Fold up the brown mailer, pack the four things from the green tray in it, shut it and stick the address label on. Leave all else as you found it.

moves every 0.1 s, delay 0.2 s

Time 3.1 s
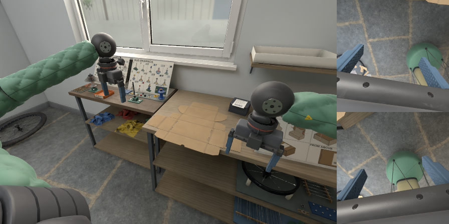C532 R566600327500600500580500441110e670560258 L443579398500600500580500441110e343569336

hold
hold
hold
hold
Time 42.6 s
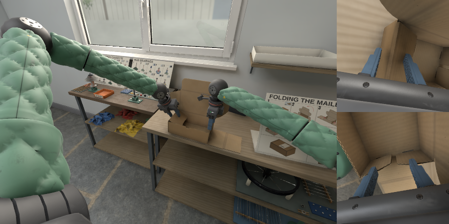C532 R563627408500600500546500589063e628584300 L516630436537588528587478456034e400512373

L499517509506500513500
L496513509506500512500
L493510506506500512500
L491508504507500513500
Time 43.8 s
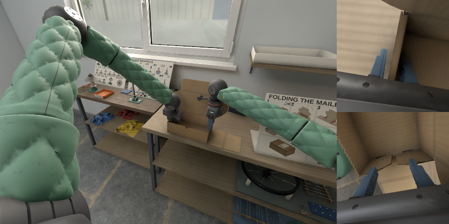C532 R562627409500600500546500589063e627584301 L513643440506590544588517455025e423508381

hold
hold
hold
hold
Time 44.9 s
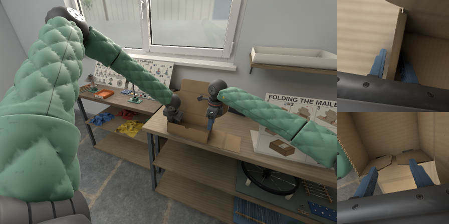C532 R562627409500600500546500589062e627584301 L513644440505590543587517454027e424508381

L500510501
hold
hold
R500492498 L499503501
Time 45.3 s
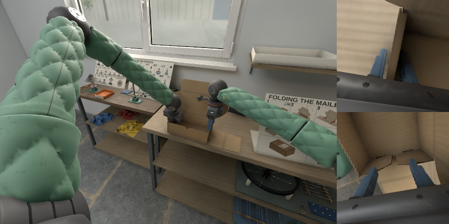C532 R563628409500600500546500589062e627584301 L513644440504590543587517454026e425508381

R502479497500497500500 L497497502
R513479490500483500500 L494496504
R525489483501467500500 L490497505
R526498481501457500500 L489497503
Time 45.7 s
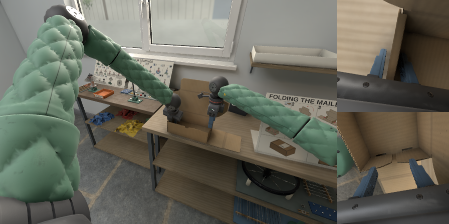C532 R565622406500600499537501593063e630580299 L512643440504590543587518454027e423507379

R521502485501453500500 L490499503
R516506489501452500500 L493503502
R515507490500453499500 L497506501
R514507491500453499500 L499506500
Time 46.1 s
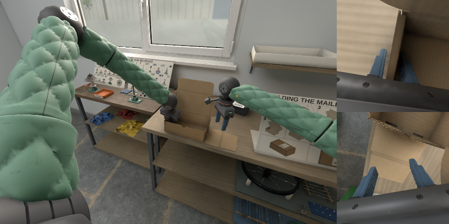C532 R574623400500600501471499596063e639579292 L508643442505590544587518455027e419508379

R513507492500452499460
R514507493500453499460 L499505500
R513507493500452499460
R513507493500452499460
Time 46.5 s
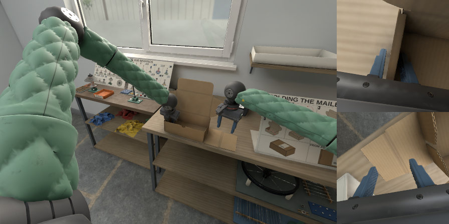C532 R580627397501600501416501554062e644578288 L508643442504590544587518455027e419508379

R512507493499453499467
R512507494499452499500
R512506495499453499500
R512505495499452499500
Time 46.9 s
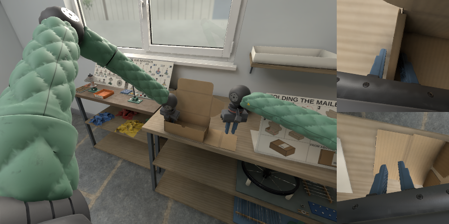C532 R585630395502600501401502486004e648577285 L508644442504590543587518454027e419508379

R511505495499453499500
R511504496499453499500
R511503496498453499500
R511503497498452499500
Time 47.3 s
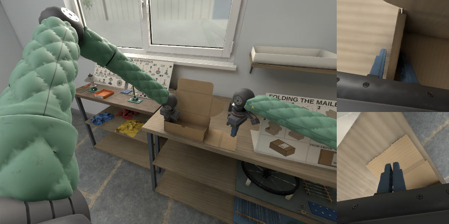C532 R590633393503600501434503425004e650575283 L508644442504590543587518454027e419508379

R510503497498452499500
R509502497498453500500
R508501498498454500500
R509501499498453499500
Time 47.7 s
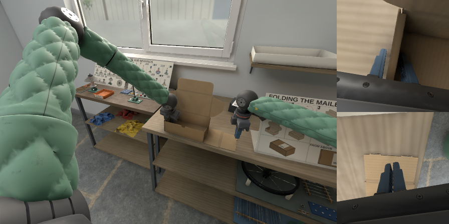C532 R594635392504600500500500400004e652574281 L508644442504590543587518454027e419508379

R508500499498452499500
R508501499497452500500
R507504500497454500500
R506511500497459500500
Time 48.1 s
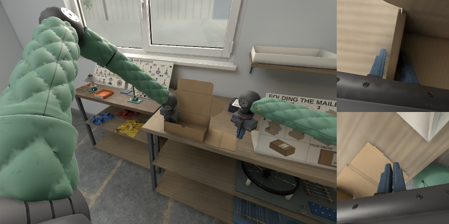C532 R598636392504600499564497423004e653572280 L508644442504590543587518454027e419508379

R504517500498468500500
R503519499499481500500
R501515499
R500511499
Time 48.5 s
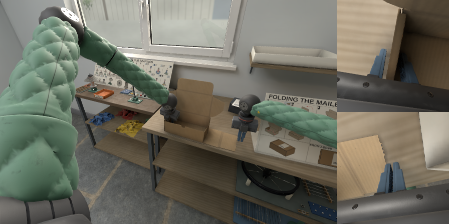C532 R600642393505600498592495462004e652574281 L508644442504590543587518454027e419508379

R500507499
R500504499
hold
hold
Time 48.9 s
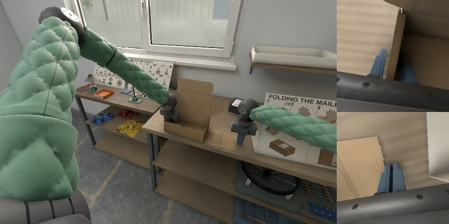C532 R600646393505600498593495462004e652576281 L508644442504590543587518454027e419508379

R499499500
R498499502
R497499503500499500500
R498499502
R498499501
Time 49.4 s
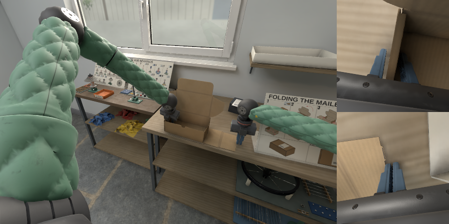C532 R599646394505600498593495463003e651576282 L508644442504590543587518454027e419508380

R498499501501500500500
R498497500504500499500
R498494500508500497500
R497491500512500495500
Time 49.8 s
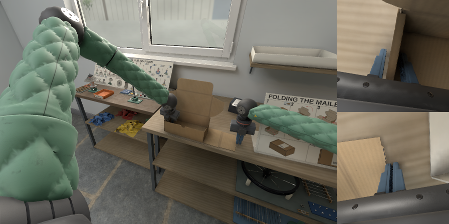C532 R599646394506600500593494463003e651576281 L508644442504590543587518454027e419508379

R496490500515500493500
R495489500514504495500
R494487500512509498500
R493486500507510500500
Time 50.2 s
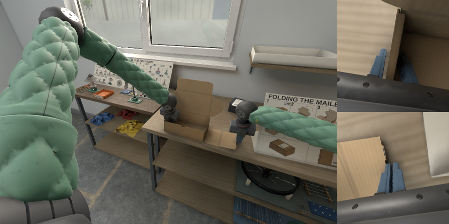C532 R598643394516597517591493459003e655573278 L508644442505590543587518454027e419508380

R493486500504509502500
R492486501
R491486502
R489485504
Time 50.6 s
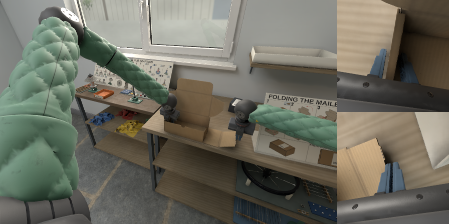C532 R597638395518596522585496448003e656571277 L508644442505590543587517454027e419508380

R488486504500498500500
R486486506500496500500
R484487507500494500500
R481488509503495505500
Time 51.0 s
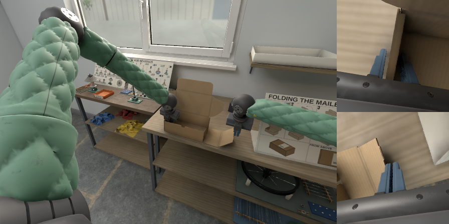C532 R592632397518596522587496450003e653568280 L508644442505590543587517454027e419508380

R478491510506497512500
R477497510507498515500
R480504509508499515500
R486513506507500514500
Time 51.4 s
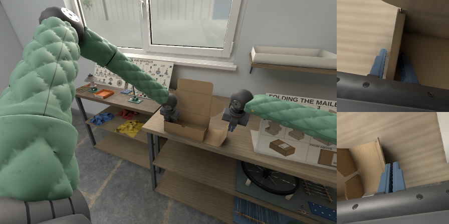C532 R585628401507596528589507455003e653569281 L508644442505590543587517454027e420508380

R493521502506500511500
R500526499504500507500
R504526497
R504522497500500499500
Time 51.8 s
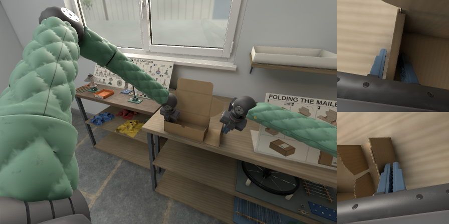C532 R581636403490593536586527456004e655582277 L508644442505590543587517454027e419508380

R502517498498500497500
R500507499
R499499499
R497492500501500501500
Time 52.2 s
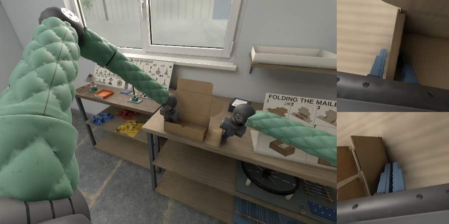C532 R582643402492593535586524456003e654584277 L508644442505590543587517454027e419508380

R496486501
R494482502501500502500
R491479503502500502500
R487476505503500502500
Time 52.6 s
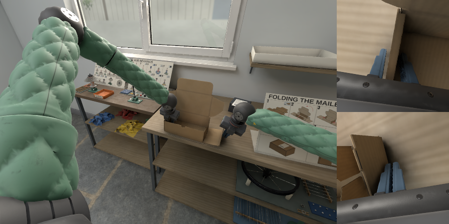C532 R581639403491593536586526456003e654583277 L508644442505590543587517454027e419508380

R482474507505501501522
R481476508507501500500
R481479508507502500536
R480485508507502501500
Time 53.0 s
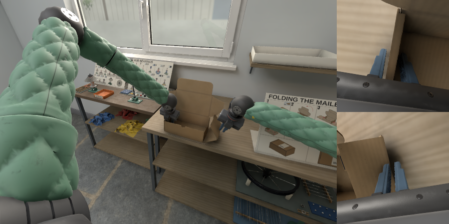C532 R575629406490590542585529457025e653579279 L508644442505590543587517454027e419508380

R478491509506501502500
R475496511506501503500
R472498512506501502500
R473502511504501501500
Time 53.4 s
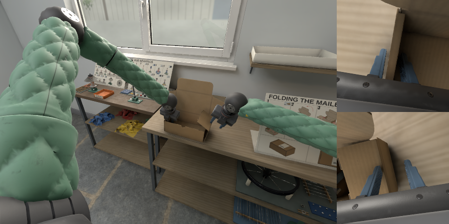C532 R566625410490586550583535458045e650579283 L508644442505590543587517454027e419508380

R476505510501500500497
R485510506497500494500e479504518
R495513502494500488492e479495519
R501516499492500485500
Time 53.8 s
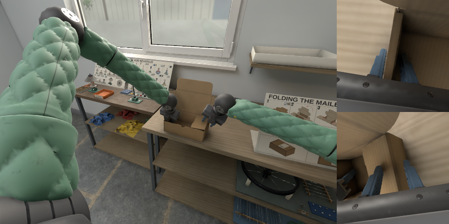C532 R557627415492585552584534457042e643581289 L508644442505590543587517454027e420508380

R504517498492500484490
R506518501493500485500
R508517505494500488500
R510515503494500488500
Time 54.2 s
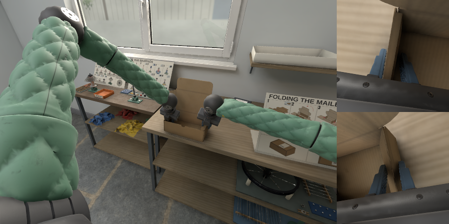C532 R558634415511590542589510455024e635575297 L508643442505590543587518454027e420508380

R511511499494501487500
R510508496494501486500
R510507495494500487500
R507508496496500492500
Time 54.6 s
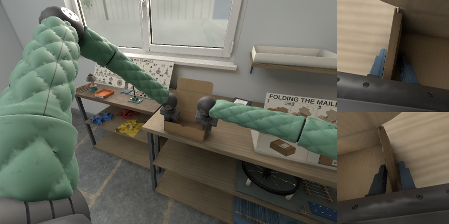C532 R561639415527590534589491455024e629571301 L508643442505590543587518454027e420508379

R505508497
R504509498
R505510498
R504511498
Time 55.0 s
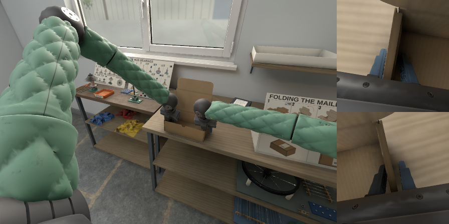C532 R562642415532589532588484456025e627570303 L509643442505590543587518454027e420508379

R504513498499501498494
R504513499
hold
hold
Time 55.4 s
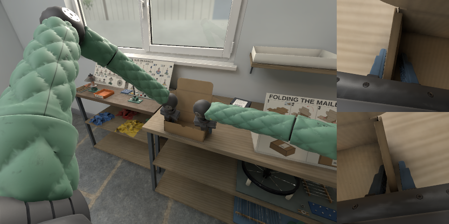C532 R562643415531590531588484456021e626571304 L509643442505590543587518454027e421508380

hold
hold
R506509498500500498507
hold
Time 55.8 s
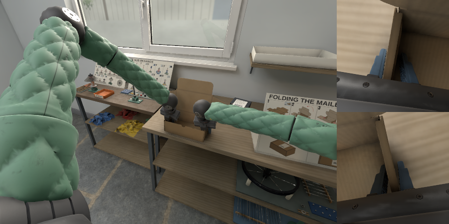C532 R562643415531590531588484456020e626571304 L509643442505590543587518454027e421508380

hold
hold
R505509500502500498500
R504510500
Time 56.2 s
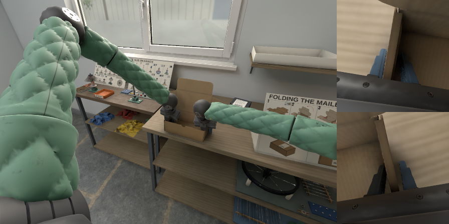C532 R562643415532590529588483456028e626571304 L509643442504590543587518454027e421508380

R502511501
hold
R502511501
hold
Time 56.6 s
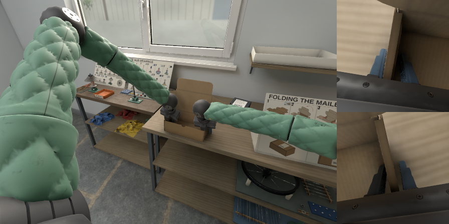C532 R562643415532590529588483456027e625571305 L508643443504590543587518454027e421508380

hold
hold
R503503501 L501500500502499499500
R504497500502500499487 L502496499502499499487
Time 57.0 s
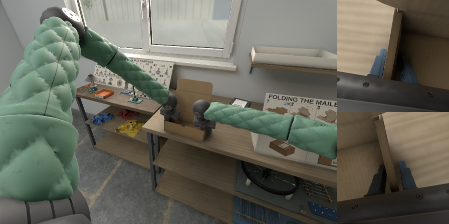C532 R562643415532590529588483456027e625571305 L508643443504590543587518454027e421508380

R504496500 L502495499
R502497499 L501496499
hold
hold
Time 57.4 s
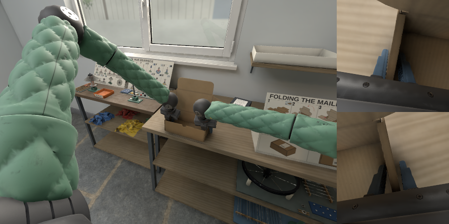C532 R563642414533590530588482456027e626570303 L509642441506590543588516455019e419508378

R500498498 L500498499502500501494
R501498499
R500498503 L497498504
R498499508500501497494 L495498509
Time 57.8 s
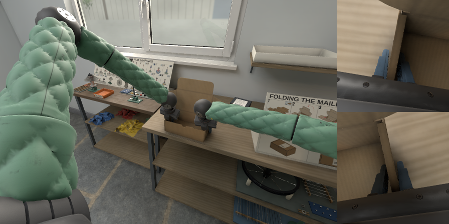C532 R562642414531590532589485456018e627570302 L509642441508590543588514455017e417508378

R495499513 L492498514
R493499518 L490498519
R491499524 L488498525503499504500
R489499528 L486498530
